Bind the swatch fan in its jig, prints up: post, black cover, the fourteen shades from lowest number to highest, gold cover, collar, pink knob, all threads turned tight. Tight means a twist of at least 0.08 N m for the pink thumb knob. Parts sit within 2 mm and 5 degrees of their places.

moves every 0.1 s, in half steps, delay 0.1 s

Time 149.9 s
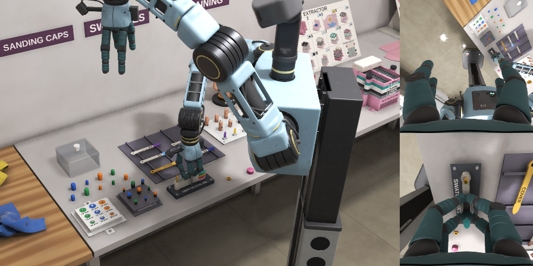C533 R498776613500600500443500582000t519493629i519506629m481506629r481494629e515687679 L455634541500600500508500600112t519566631i519434631m481434631r481566631e514617510

hold
Rr500494500
Ri500502500
hold
hold
R502490499
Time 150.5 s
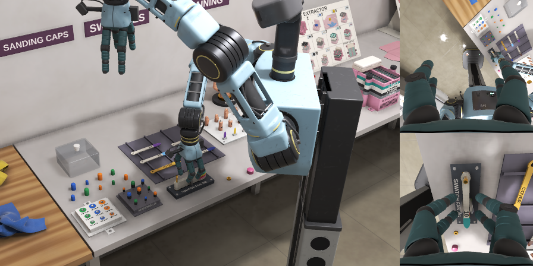C533 R498776613500600500443500582031t519476631i519524631m481524631r481476631e515687679 L455634541500600500508500600112t519566631i519434631m481434631r481566631e514617510

R503478501
R494462510
R480452526
R459458551
R438478576503498501500
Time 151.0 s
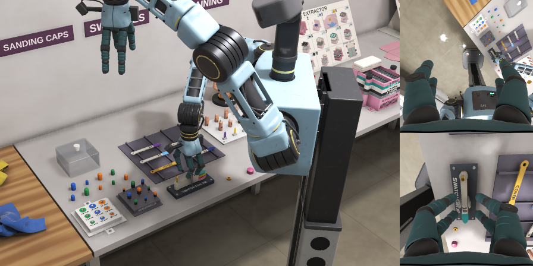C533 R497771614500600500443500582032t519476631i519524631m481524631r481476631e517685681 L455634541500600500508500600112t519566631i519434631m481434631r481566631e514617510

R424504595
R417528603
R415544604500498500500
R417552603
R422550596e493506495
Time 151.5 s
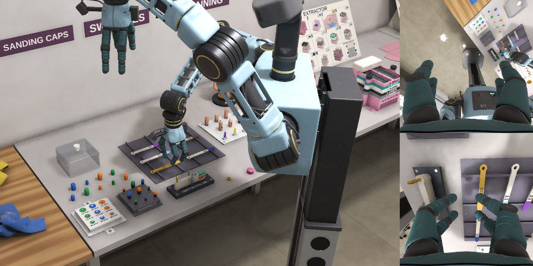C533 R482772633501600500442500582032t519476631i519524631m481524631r481476631e524682686 L455634541500600500508500600112t519566631i519434631m481434631r481566631e514617510

R431546584
R445536568
R461526550
R476516531
hold
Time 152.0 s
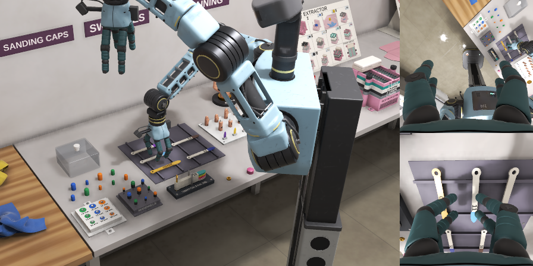C533 R468781649501600500442501581032t519476631i519524631m481524631r481476631e522684685 L455634541500600500508500600112t519566631i519434631m481434631r481566631e514617509

hold
hold
R502498499
hold
R502500499t500505500i500495500m500495500r500505500
R500506500
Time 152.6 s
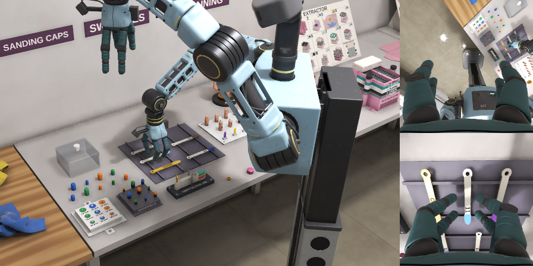C533 R467782651500600500442500581031t519476631i519524631m481524631r481476631e522685684 L455634541500600500508500600112t519566631i519434631m481434631r481566631e514617509

R499514503t500505500i500495500m500495500r500505500
R499518503t500505500i500495500m500495500r500505500
R501518502t500505500i500495500m500495500r500505500
R500514500t500505500i500495500m500495500r500505500
Rt500505500i500495500m500495500r500505500
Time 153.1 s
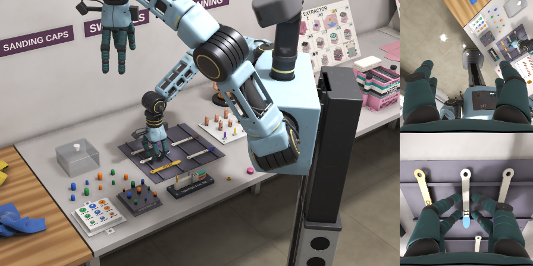C533 R466785652500600500442500581015t519485631i519516631m481516631r481484631e521686684 L455634541500600500508500600112t519566631i519434631m481434631r481566631e514617509

R501504497t500505500i500495500m500495500r500505500
Rt500505500i500495500m500495500r500505500
Rt500501499i500498499m500498499r500501499
R502498499t500505498i500492497m500493497r500507497
Rt500509495i500485493m500486493r500513494
R502496499t500511495i500482492m500484493r500516493
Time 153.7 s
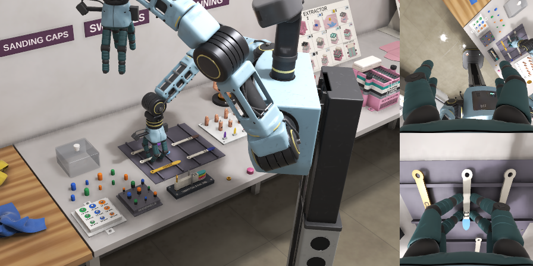C533 R466786652500600500442500581009t519488631i519513632m481512631r481487631e521687683 L455634541500600500508500600112t519566631i519434631m481434631r481566631e514617509

R503484496
R507470492m500485493
R522454477
R537444458
R556440434501500497500
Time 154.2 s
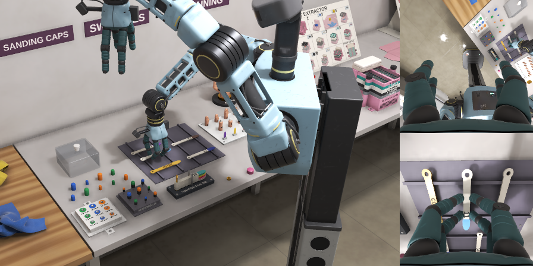C533 R468781650500600500442500581007t519489631i519512631m481512631r481489631e522685684 L455634541500600500508500600112t519566631i519434631m481434631r481566631e514617509

R571442417499500494500
R580442403498500488500
R584444399498500483500
R585454396498500479500e470492482
R586468398497500477500e458492472
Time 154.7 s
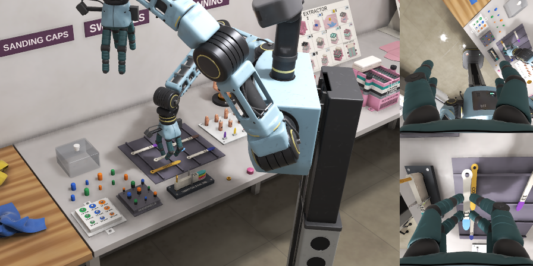C533 R482769633506600499442504581007t519489631i519512631m481512631r481489631e524682686 L455634541500600500508500600112t519566631i519434631m481434631r481566631e514617509

R581484405497500477500e457504471
R570496418497500481500e458508468
R555502437497500486500
R539504454
R524502473
